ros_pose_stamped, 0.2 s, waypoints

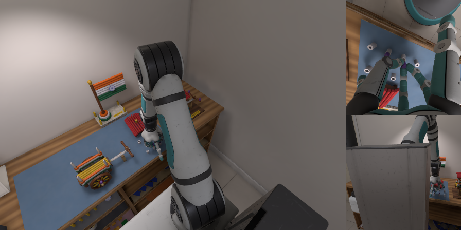R 473 -117 64, 0 0 -100, 50 87 0, 8, tips 0 -12 146, 104 -34 137, 8 10 146, -7 10 147, -103 -34 137. Base. Camera 3 135 887, 51 -43 -74, -65 -76 0
pose: {position: {x: 0.4725, y: -0.1167, z: 0.0637}, orientation: {x: 0.256, y: 0.967, z: -0.001, w: 0.002}}
gripper: {position: 0.0080}
thumb: {thumb_x: 0.0000, thumb_y: -0.0116, thumb_z: 0.1462}
index: {index_x: 0.1041, index_y: -0.0338, index_z: 0.1369}
middle: {middle_x: 0.0078, middle_y: 0.0103, middle_z: 0.1463}
ring: {ring_x: -0.0065, ring_y: 0.0095, ring_z: 0.1468}
little: {little_x: -0.1033, little_y: -0.0336, little_z: 0.1374}
base: {forward: 0.0000, left: 0.0000, turn_left: 0.000}

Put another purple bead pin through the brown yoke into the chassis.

pose: {position: {x: 0.4745, y: -0.1136, z: 0.0900}, orientation: {x: 0.256, y: 0.967, z: -0.001, w: 0.001}}
gripper: {position: 0.0000}
thumb: {thumb_x: 0.0000, thumb_y: -0.0043, thumb_z: 0.1421}
index: {index_x: 0.1007, index_y: -0.0325, index_z: 0.1395}
middle: {middle_x: 0.0037, middle_y: 0.0053, middle_z: 0.1427}
ring: {ring_x: -0.0021, ring_y: 0.0035, ring_z: 0.1430}
little: {little_x: -0.0985, little_y: -0.0322, little_z: 0.1404}
